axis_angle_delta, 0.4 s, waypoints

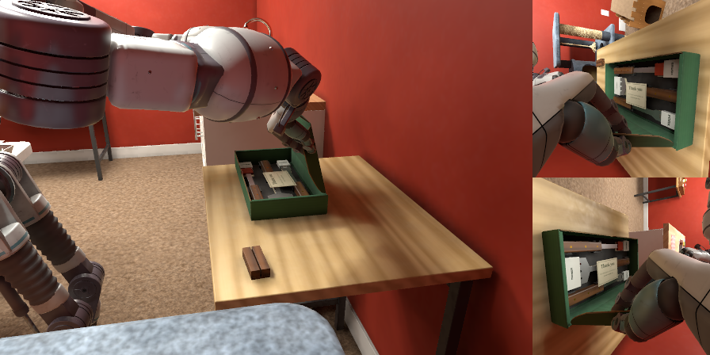R 716 -164 196, 65 25 -72, -50 85 -15, 0, tips 22 49 153, 30 66 154, 6 69 154. L 718 257 199, 64 -27 -72, 52 84 15, 0, tips 22 -48 153, 30 -65 154, 6 -69 154. Base. Camera 459 -1064 502, 16 91 -38, 98 -17 -1

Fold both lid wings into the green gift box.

right position: -2.0 1.1 -1.4; rotation: 0.34 -0.42 -0.84 17.0; thumb: 0.3 2.3 -0.9; index: -0.1 -1.2 -0.5; middle: 0.1 -0.6 -0.3
left position: -1.9 -1.0 -1.4; rotation: -0.34 -0.41 0.84 16.8; thumb: 0.3 -2.2 -0.9; index: -0.1 1.3 -0.6; middle: 0.1 0.6 -0.4
base: 0.0 0.0 0.0
